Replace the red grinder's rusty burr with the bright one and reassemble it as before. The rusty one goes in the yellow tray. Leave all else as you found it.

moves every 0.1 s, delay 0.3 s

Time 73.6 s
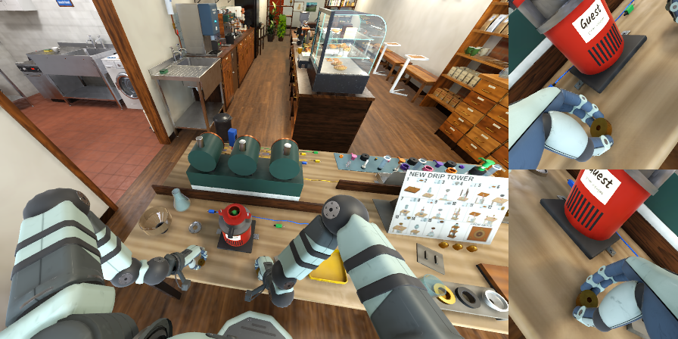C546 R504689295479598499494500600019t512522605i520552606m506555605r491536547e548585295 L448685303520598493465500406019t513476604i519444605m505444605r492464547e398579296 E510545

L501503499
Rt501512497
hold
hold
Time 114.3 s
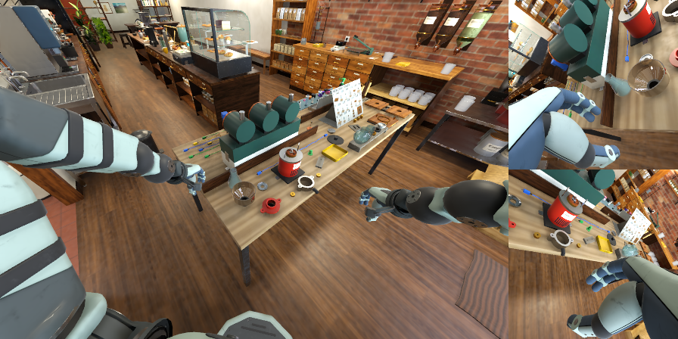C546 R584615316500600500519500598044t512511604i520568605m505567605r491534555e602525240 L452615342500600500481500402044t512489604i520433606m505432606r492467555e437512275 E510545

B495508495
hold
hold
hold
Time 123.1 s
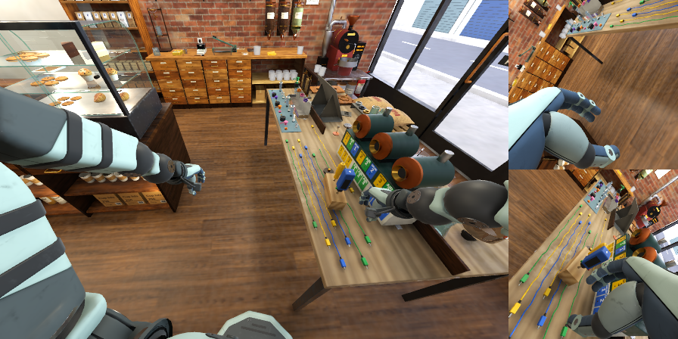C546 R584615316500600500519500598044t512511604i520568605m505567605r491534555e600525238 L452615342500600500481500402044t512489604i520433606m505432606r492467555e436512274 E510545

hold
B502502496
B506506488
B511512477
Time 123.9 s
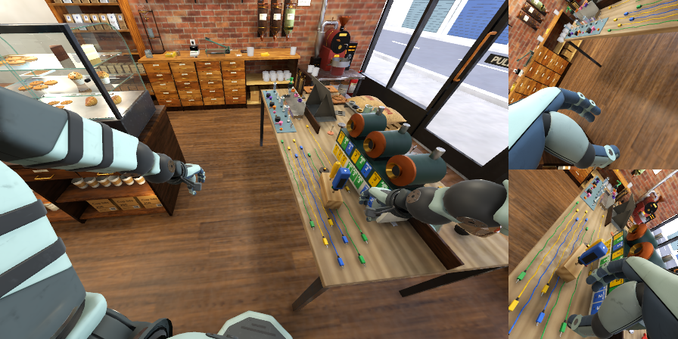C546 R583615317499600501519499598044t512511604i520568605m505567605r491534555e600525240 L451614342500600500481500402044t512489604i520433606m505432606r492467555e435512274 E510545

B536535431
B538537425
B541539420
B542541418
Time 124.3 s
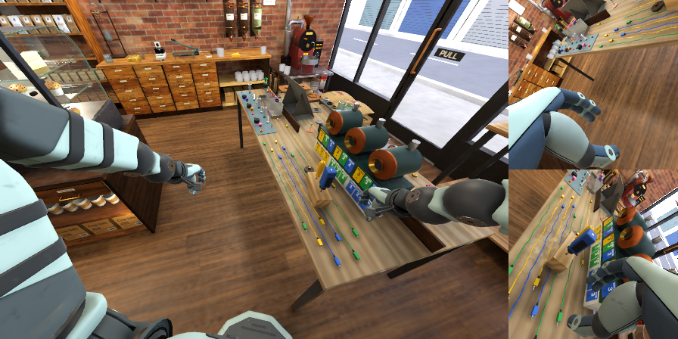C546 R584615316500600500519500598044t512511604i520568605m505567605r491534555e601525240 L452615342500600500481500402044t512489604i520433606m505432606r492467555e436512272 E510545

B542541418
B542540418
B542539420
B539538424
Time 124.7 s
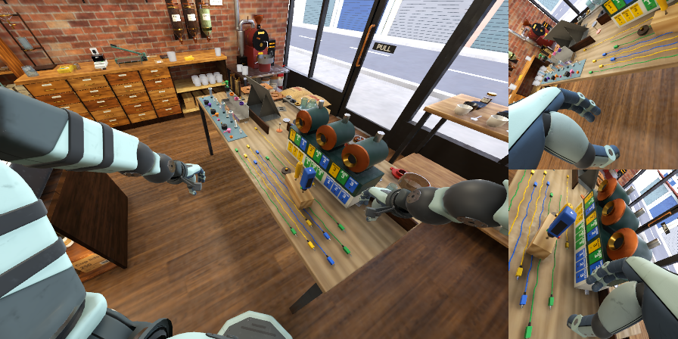C546 R584615316500600500519500598044t512511604i520568605m505567605r491534555e601525240 L452615342500600500481500402044t512489604i520433606m505432606r492467555e436512271 E510545

B536535430
B532532436
B528528445
B523524453
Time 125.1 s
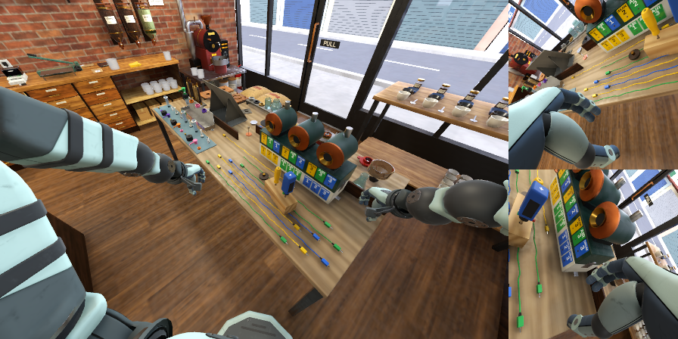C546 R584615316500600500519500598044t512511604i520568605m505567605r491534555e602525239 L452615342500600500481500402044t512489604i520433606m505432606r492467555e436512270 E510545

B518519463
B513513473
B507507485
hold
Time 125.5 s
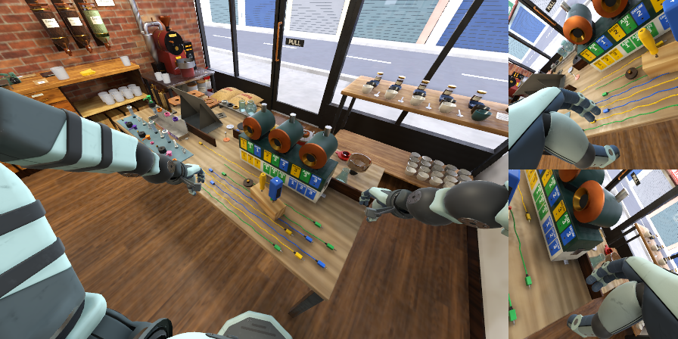C546 R584615315500600500519500598044t512511604i520568605m505567605r491534555e601525238 L452615341500600500481500402044t512489604i520433606m505432606r492467555e436511272 E510545

hold
hold
hold
hold
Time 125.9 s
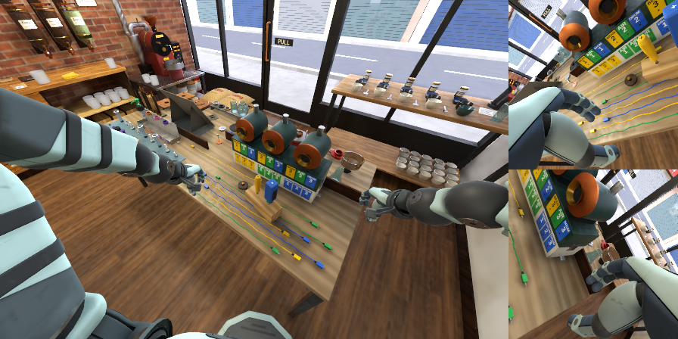C546 R584615315500600500519500598044t512511604i520568605m505567605r491534555e600524238 L451615341500600500481500402044t512489604i520433606m505432606r492467555e436511273 E510545

hold
hold
hold
hold
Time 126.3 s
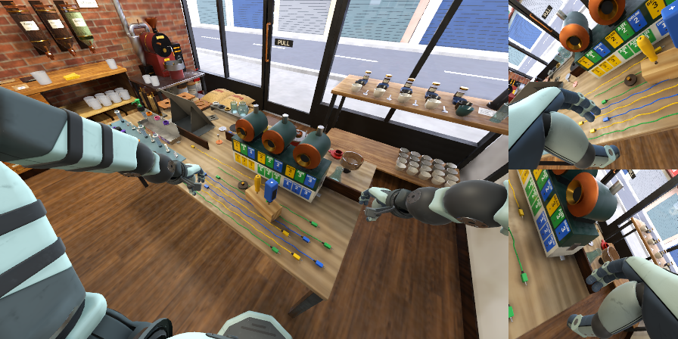C546 R584615316500600500519500598044t512511604i520568605m505567605r491534555e600525239 L451615342500600500481500402044t512489604i520433606m505432606r492467555e435512274 E510545

R495500501500498500500t500497500i500502500m500503500
R489502506500496500500t500494500i500506500m500507500
R479504514500492500500t500491500i500509500m500510500
R470505520500489500500t500489500i500511500m500511500
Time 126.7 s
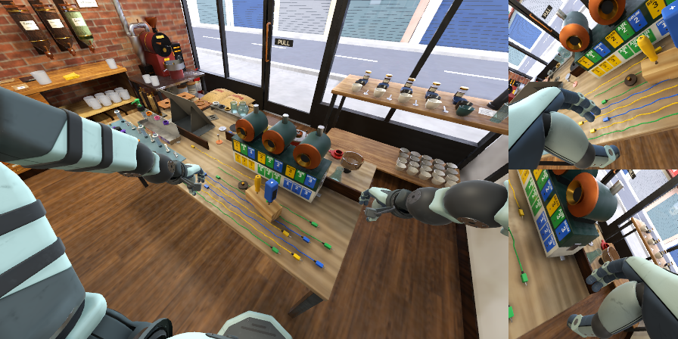C546 R584615316500600500519500598044t512511604i520568605m505567605r491534555e600525239 L451615342500600500481500402044t512489604i520433606m505432606r492467555e435512274 E510545

R461506526500485500500t501490500i500510500m500510500
R455507529500483500500
R453507530500482500500
R453507530500482500500t500499500
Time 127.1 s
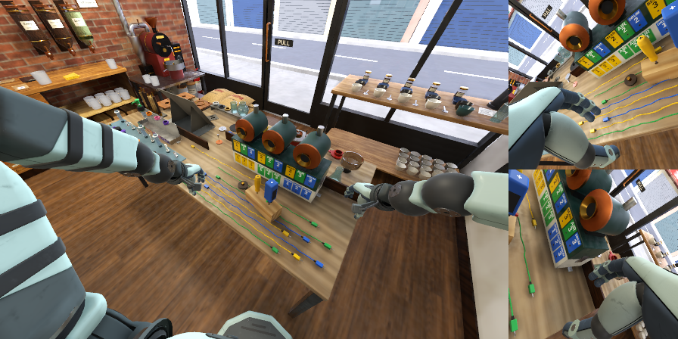C546 R574617323500600500507500600066t512501604i520579605m505579606r491534555e597525246 L451615342500600500481500402044t512489604i520433606m505432606r492467555e435512274 E510545

R454507529501482500500
R454508529501482501500
R454508530500483501500
R455507530500483500500
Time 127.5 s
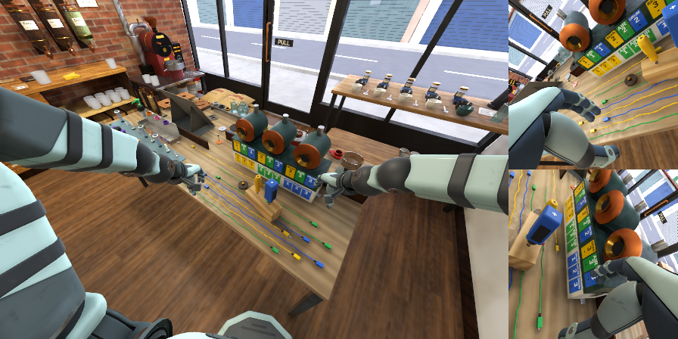C546 R556620336500600500481500598075t513496604i520583605m505583606r491534555e588527261 L452615342500600500481500402044t512489604i520433606m505432606r492467555e436512274 E510545

R454507530501482500500
R455507529501482500500
R459507526500484501500
R466505521500487501500
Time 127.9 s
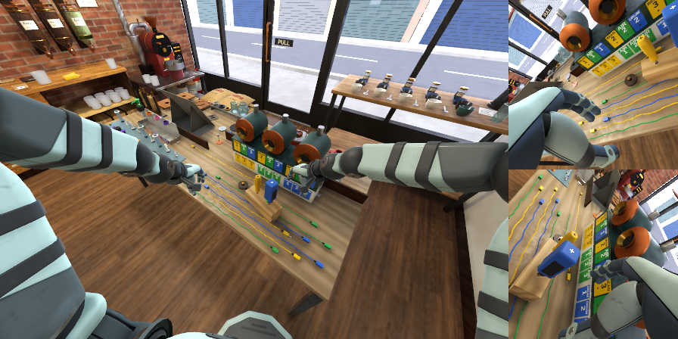C546 R537623349500600500457500590075t513496604i520583605m505583605r491534555e577533274 L452615342500600500481500402044t512489604i520433606m505432606r492467555e436512274 E510545

R477503515501491500500
R486501509501494500500
R494500503
R499500499
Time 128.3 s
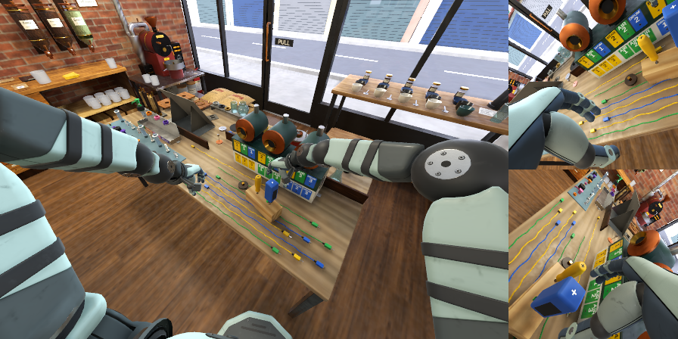C546 R521626360500600500439500579075t513496604i520583605m505583605r491534555e566542284 L452615341500600500481500402044t512489604i520433606m505432606r492467555e436511274 E510545

hold
hold
hold
hold
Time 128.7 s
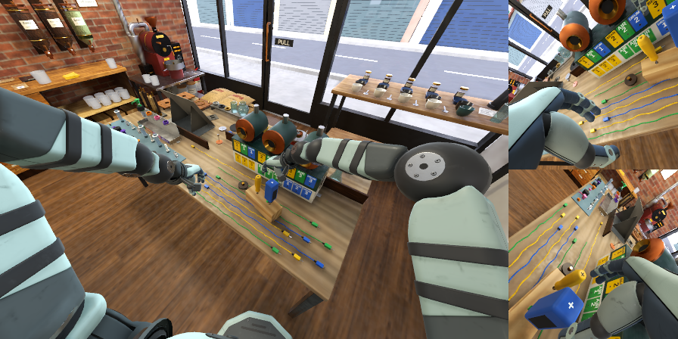C546 R519627362500600500436500577075t513496604i520583605m505583605r491534555e562545287 L452615341500600500481500402044t512489604i520433606m505432606r492467555e436511274 E510545

hold
R502499499
hold
R502499499
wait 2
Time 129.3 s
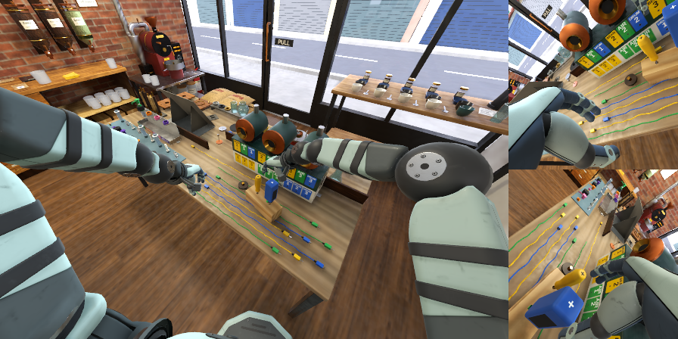C546 R519627362500600500436500577075t513496604i520583605m505583605r491534555e562545286 L452615341500600500481500402044t512489604i520433606m505432606r492467555e436512274 E510545

hold
R500503499t500505500i500496500m500497500
R500508499t500508500i500493500m500494500
R501516499500499501500t500511500i500490500m500491500
R501523500t500511500i500490500m500489500
R501527500t500511500i500489500m500489500
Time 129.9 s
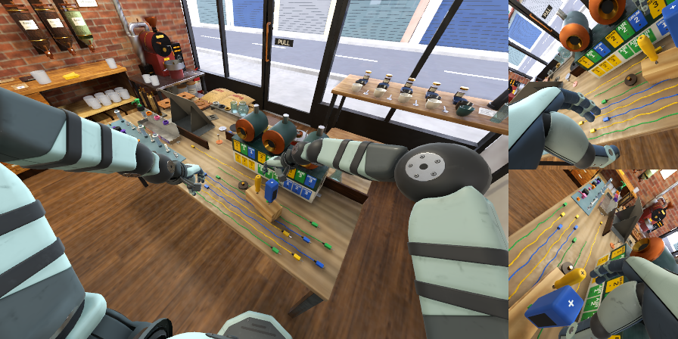C546 R519628362500600500436500577070t513498604i520581605m505582605r491534555e563545287 L452615341500600500481500402044t512489604i520433606m505432606r492467555e436512274 E510545

R500526499t500511500i500489500m500489500
R500519499t500511500i500489500m500489500e502518506
R500512498t500510500i500495500m500489500e502513504
R501507498t500506499m500497499
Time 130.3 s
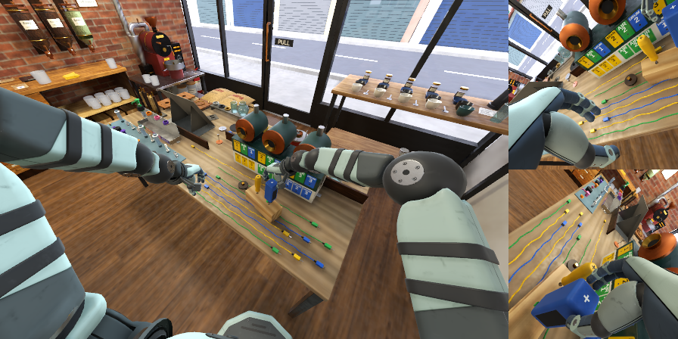C546 R519637363499600500435499576045t513511604i520568605m505569606r491534555e562551289 L452615341500600500481500402044t512489604i520433606m505432606r492467555e436512274 E510545

Rt503523494i499490498m499491496r500500498
Rt505537486i498483495m499484493
Rt505540484i498480494m499481493r500500498
Rt505541483i498478494m500480493r500500498
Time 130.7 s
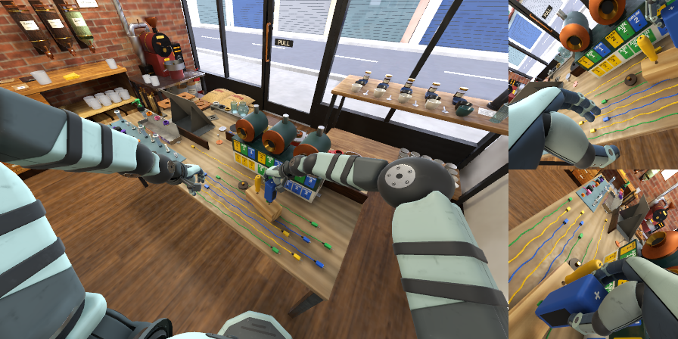C546 R519641364499600501435499576038t512513605i520564606m505564606r491534555e563555291 L452615342500600500481500402044t512489604i520433606m505432606r492467555e436512275 E510545

Rt505540483m500479493r500500498
Rr500500498
Rr500500498
hold
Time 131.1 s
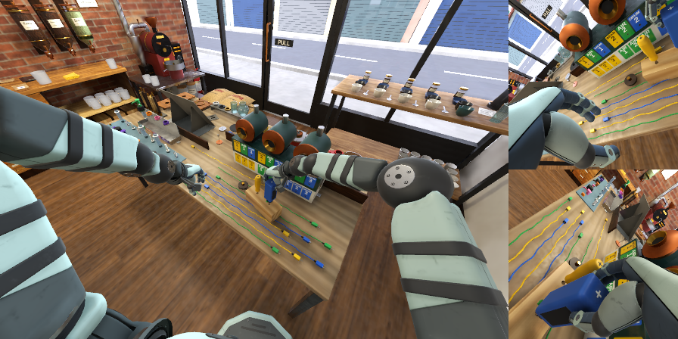C546 R519641364499600501435499576035t512516604i520563605m506564605r491534552e563555291 L452615342500600500481500402044t512489604i520433606m505432606r492467555e436512275 E510545

Rr500500498
R501503497
R501502497r500501498
hold
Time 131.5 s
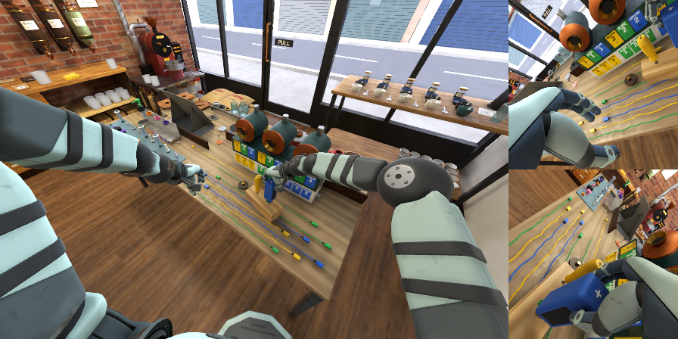C546 R519641364499600501435499576035t513516604i520564605m506564605r492534550e563555291 L452615342500600500481500402044t512489604i520433606m505432606r492467555e436512275 E510545

hold
hold
Rr500501499
Rr500499500
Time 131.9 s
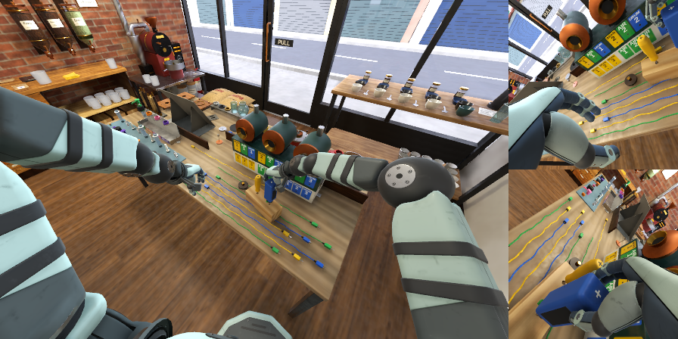C546 R519641363499600500435499576035t513516604i520564605m506564605r491535548e563555291 L452615342500600500481500402044t512489604i520433606m505432606r492467555e436512274 E510545

Rr500496501
hold
Rr500498501
hold
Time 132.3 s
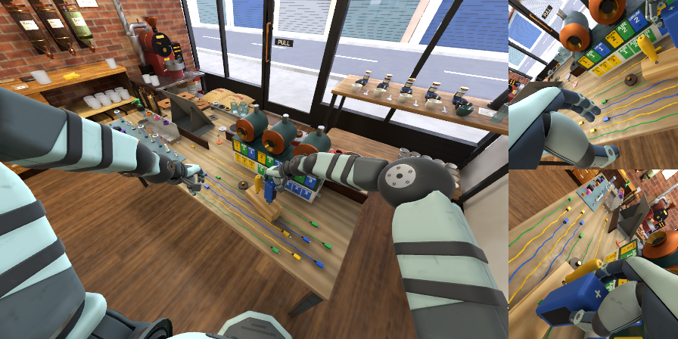C546 R519641363499600501435499576035t513516604i520564605m506564605r492535548e563555291 L452615342500600500481500402044t512489604i520433606m505432606r492467555e436512274 E510545

hold
hold
hold
hold
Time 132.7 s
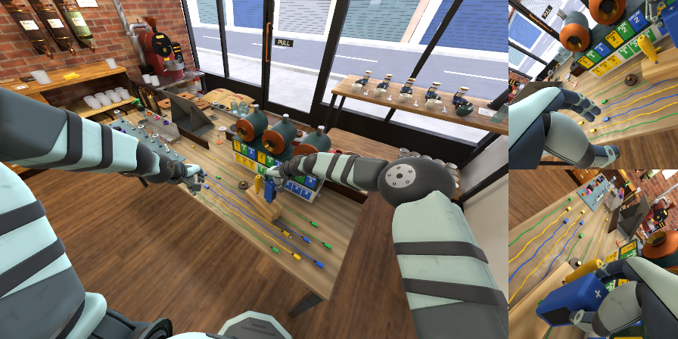C546 R519641363499600501435499576035t513516604i520564605m506564605r492532549e563555291 L452615342500600500481500402044t512489604i520433606m505432606r492467555e436512274 E510545

hold
hold
hold
hold
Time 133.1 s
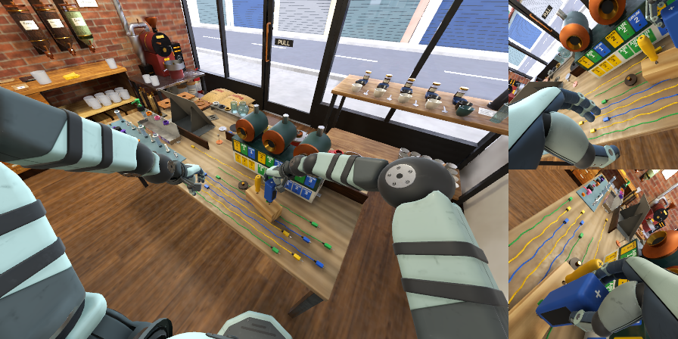C546 R519641363499600501435499576035t513516604i520564605m506564605r492532549e563555291 L452615342500600500481500402044t512489604i520433606m505432606r492467555e436512274 E510545

hold
R501496498
R501488498
R500474499
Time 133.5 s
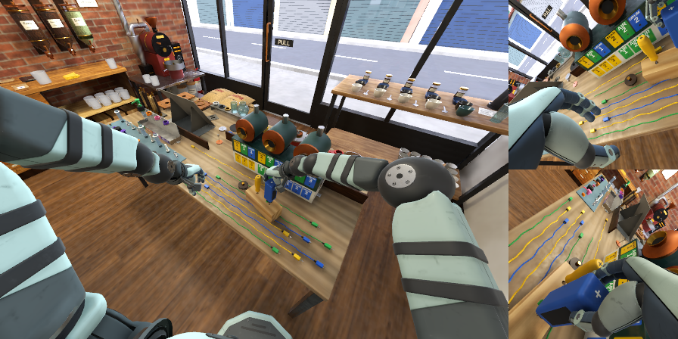C546 R519641363499600501435499576035t513516604i520564605m506564605r492532549e563555291 L452615342500600500481500402044t512489604i520433606m505432606r492467555e436512274 E510545

R501461498
R508453492500501500500
R517452487500503500500
R527460480500509500500
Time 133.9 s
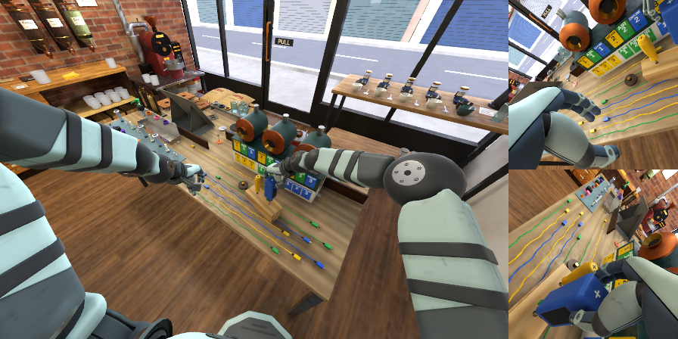C546 R519634362499600500435499576036t513516604i520564605m506564605r492532549e563552289 L452615341500600500481500402044t512489604i520433606m505432606r492467555e436511273 E510545

R535470475500515500500
R541478472500518500500
R544480470500518500500
R544482469500517499500
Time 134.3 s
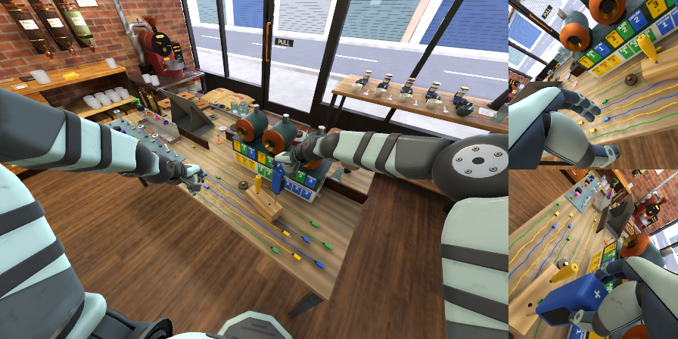C546 R527618357499600500442499582036t513515604i520563605m506564605r492532549e569538281 L452615341500600500481500402044t512489604i520433606m505432606r492467555e436511273 E510545

R544482468500517499500e526484467
R544482468499517500500e525487466
R543482469499517500500
R544482469500517499500
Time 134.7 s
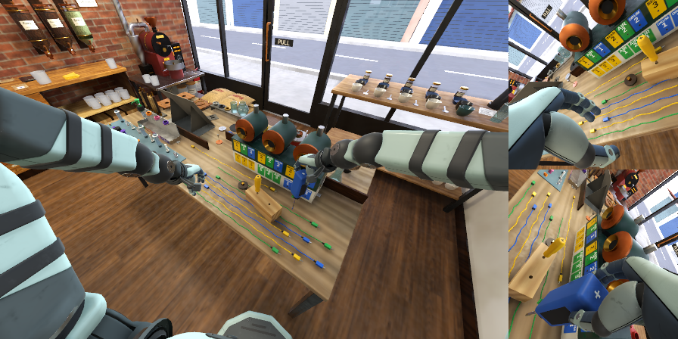C546 R544610345499600501465499594036t513515604i520563605m506564605r492532549e579527268 L451615341500600500481500402044t512489604i520433606m505432606r492467555e435512274 E510545

R543482469500517499500
R543482469500517500500
R542482470500517500500
R538484473500515499500
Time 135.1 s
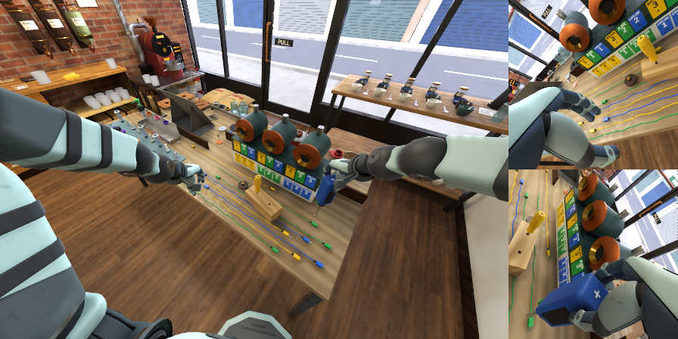C546 R562603332500600501489499599036t513515604i520563605m506564605r492532549e589521252 L451615342500600500481500402044t512489604i520433606m505432606r492467555e435512274 E510545

R532486476499513499500
R523489483499509500500
R514493489500506500500
R506496495e503502497
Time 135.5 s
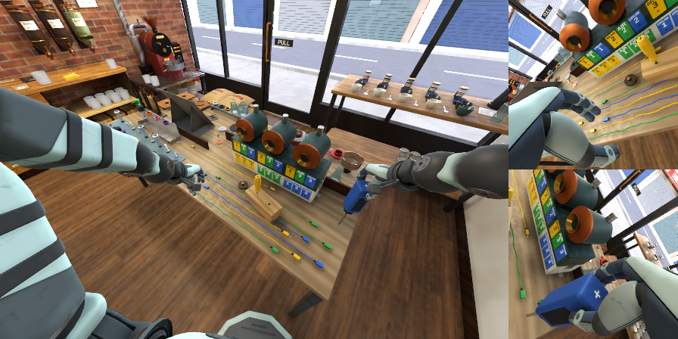C546 R578597320500600501511499599036t513515604i520563605m506564605r492532549e594519236 L451615342500600500481500402044t512489604i520433606m505432606r492467555e435512274 E510545

Re502502501
hold
hold
hold
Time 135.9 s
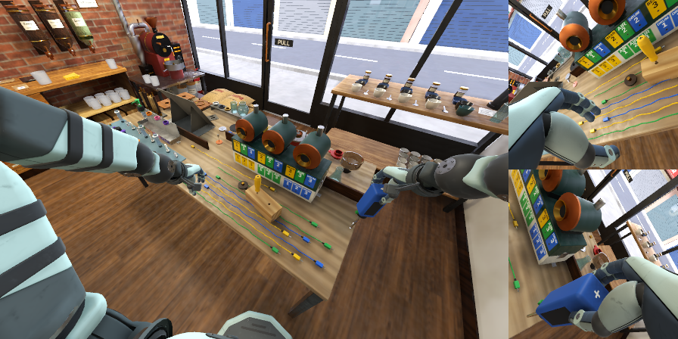C546 R584595317500600500519500598036t513515604i520563605m506564605r492532549e596519229 L451615342500600500481500402044t512489604i520433606m505432606r492467555e435512274 E510545

hold
hold
R498498499
R497498499
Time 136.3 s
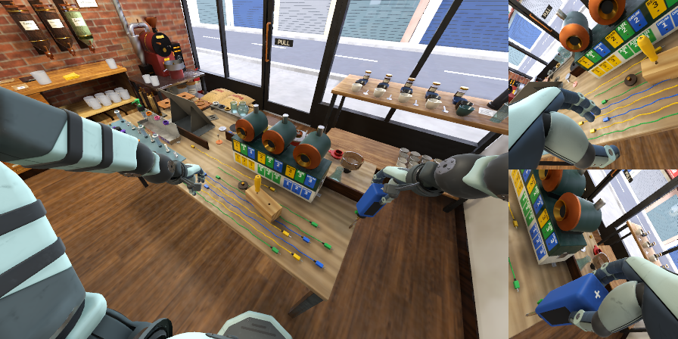C546 R584595317500600500519500598036t513515604i520563605m506564605r492532549e597519229 L451615342500600500481500402044t512489604i520433606m505432606r492467555e435512274 E510545

hold
hold
hold
B499500501
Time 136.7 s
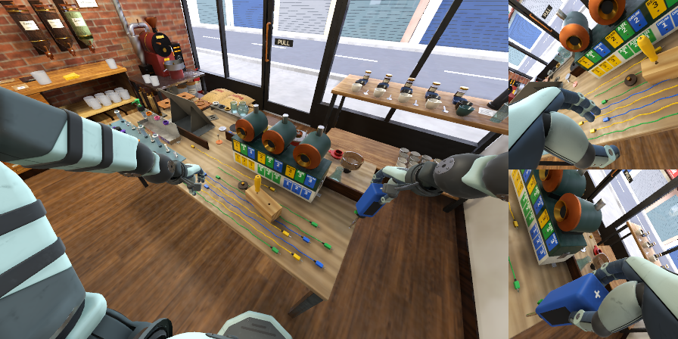C546 R583595317500600500519500598036t513515604i520563605m506564605r492532549e596519230 L451615342500600500481500402044t512489604i520433606m505432606r492467555e435512274 E510545

B496497506
B490492517
R500497497 B482485530
R501497495 B474480542
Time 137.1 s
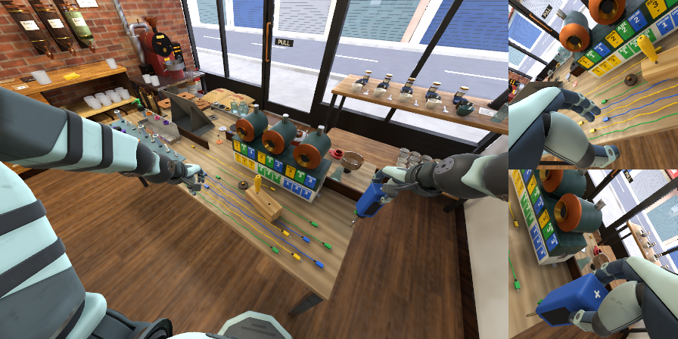C546 R583595317500600500519500598036t513515604i520563605m506564605r492532549e596519229 L451615342500600500481500402044t512489604i520433606m505432606r492467555e435512274 E510545

B467474553
B462469562
B458465569
B454462575
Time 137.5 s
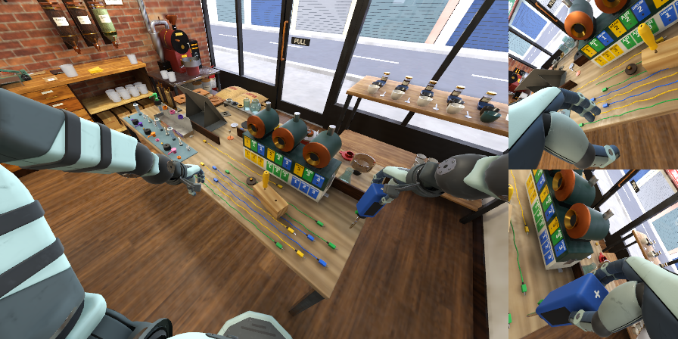C546 R583595316500600500519500598036t513515604i520563605m506564605r492532549e596519227 L451615341500600499481500402044t512489604i520433606m505432606r492467555e436511275 E510545

B453460579
B452459581
B453459581
B453461578
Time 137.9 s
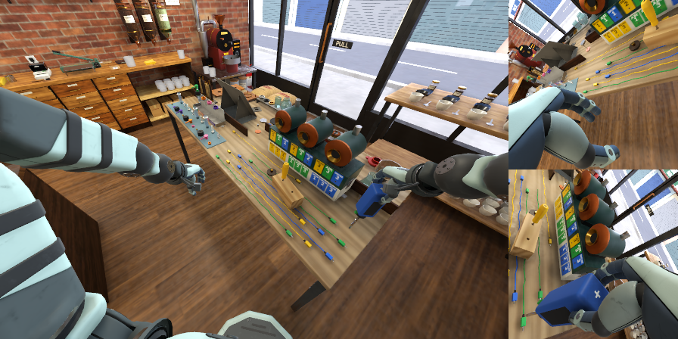C546 R583595316500600500519500598035t513515604i520563605m506564605r492532549e596519229 L452615342500600500481500402044t512489604i520433606m505432606r492467555e436512279 E510545

B456464573
B461468565
B466472557
B471476548
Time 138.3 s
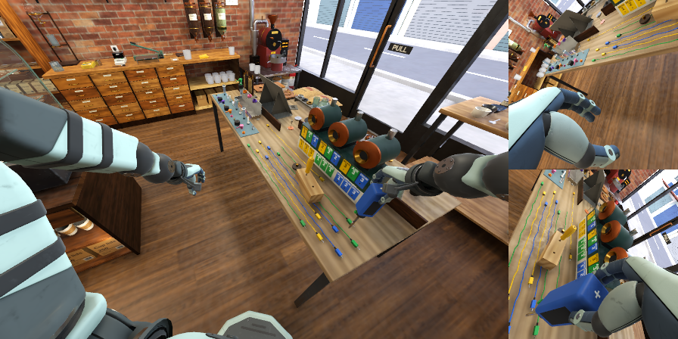C546 R583595317500600500519500598035t513515604i520563605m506564605r492532549e596519230 L452615342500600500481500402044t512489604i520433606m505432606r492467555e436512279 E510545

B478482537
B485489524
B493495511
hold
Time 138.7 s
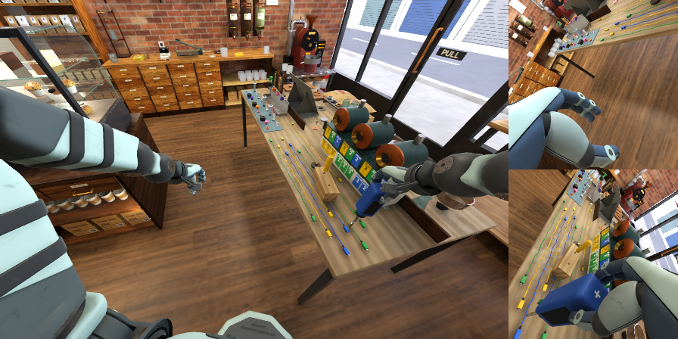C546 R583595317500600500519500598035t513515604i520563605m506564605r492532549e596519231 L452615342500600500481500402044t512489604i520433606m505432606r492467555e435512278 E510545

hold
hold
hold
hold
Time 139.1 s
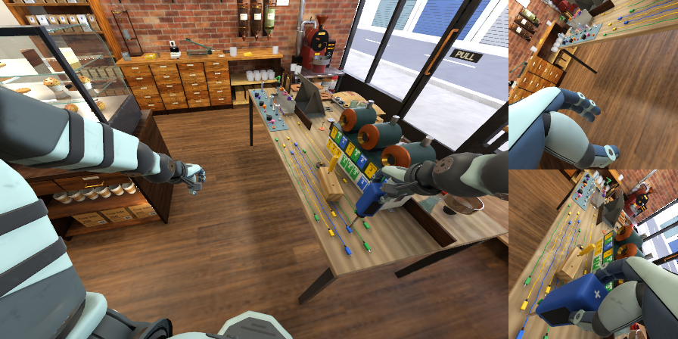C546 R583595317500600500519500598035t513515604i520563605m506564605r492532549e596519231 L451615342500600500481500402044t512489604i520433606m505432606r492467555e435512275 E510545

hold
hold
hold
hold
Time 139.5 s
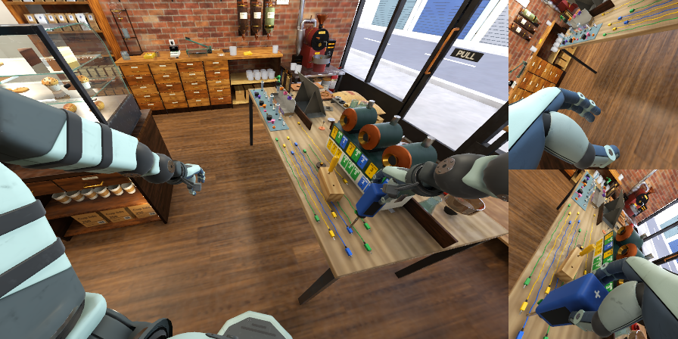C546 R583595316500600500519500598035t513515604i520563605m506564605r492532549e596519229 L451615342500600500481500402044t512489604i520433606m505432606r492467555e435512274 E510545

hold
hold
B499496501
B499491503
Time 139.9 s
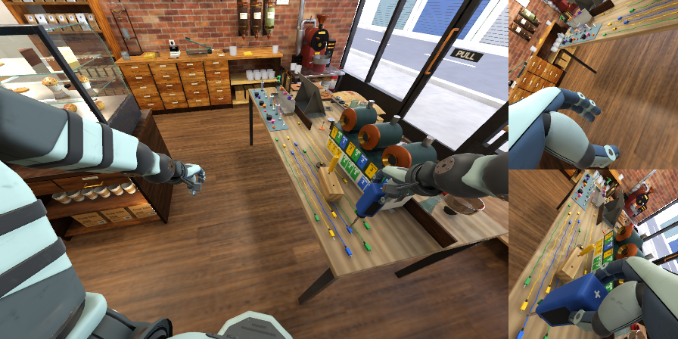C546 R583595317500600500519500598035t513515604i520563605m506564605r492532549e596519229 L451615342500600500481500402044t512489604i520433606m505432606r492467555e435512274 E510545

B498486505
B497481507
B496476508
B496471510
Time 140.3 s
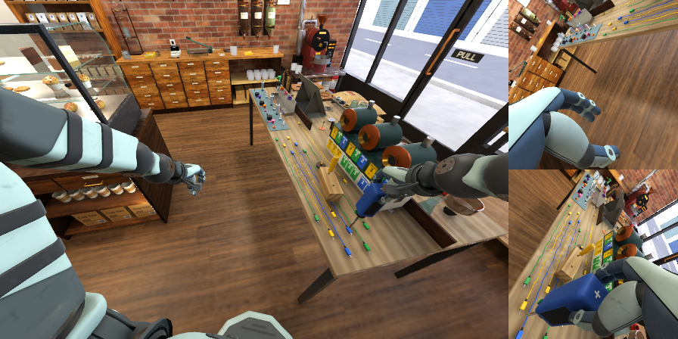C546 R583595316500600500519500598035t513515604i520563605m506564605r492532549e597519229 L452615342501600500481500402044t512489604i520433606m505432606r492467555e436512274 E510545

B496467512
B495462513
B494458515
B494454516
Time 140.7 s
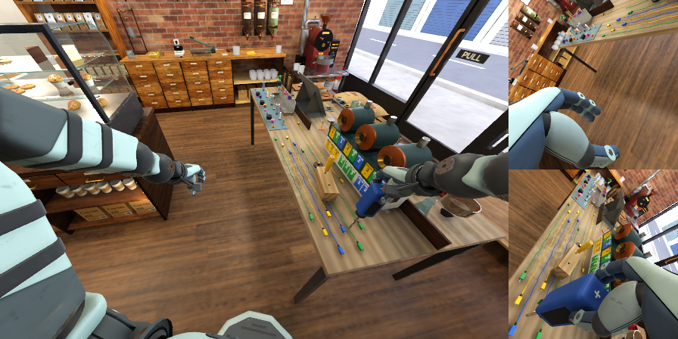C546 R583595316500600500519500598035t513515604i520563605m506564605r492532549e595519229 L452615342500600500481500402044t512489604i520433606m505432606r492467555e434512275 E510545

B494450518
B493446519
B492443520
B492439521
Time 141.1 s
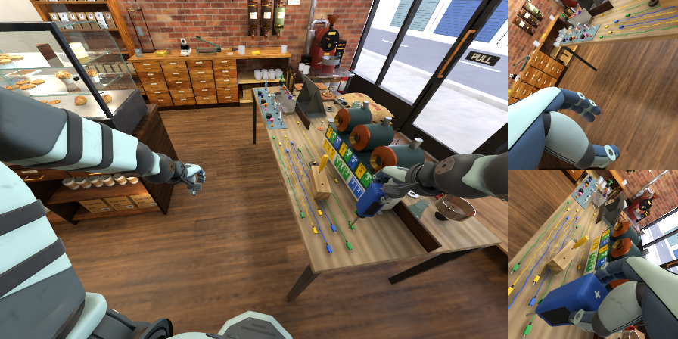C546 R583595317500600500519500598035t513515604i520563605m506564605r492532549e594519230 L452615342500600500481500402044t512489604i520433606m505432606r492467555e434512275 E510545

B492437522
B492435523
B491433524
B491431524
